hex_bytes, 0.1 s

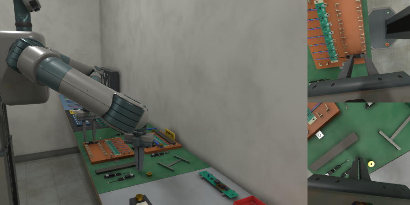R -60 537 1008, 0 100 0, 95 0 -31, 5. L -367 514 1305, 0 100 -2, -90 -1 -43, 39. Base. Camera 565, 0 22 98, 100 -1 0

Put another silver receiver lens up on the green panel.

88073E7F7803804892FF87DE7567F28058036E8CA7800800800
